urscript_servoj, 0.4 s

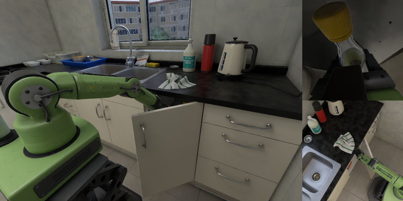R joints 11 99 -8 45 13 -17 22, 651 -234 601, 71 -43 -56, -51 -86 0, 68. Torso joints 122. Camera -108 -445 1122, 76 47 -45, 50 -86 -6
servoj([0.1997, 1.7351, -0.1394, 0.7873, 0.2289, -0.2935, 0.3892])
rq_move(70)
set_torso([0.122])

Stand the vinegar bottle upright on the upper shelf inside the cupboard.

servoj([0.2044, 1.7674, -0.1400, 0.7371, 0.2285, -0.2802, 0.3857])
rq_move(95)
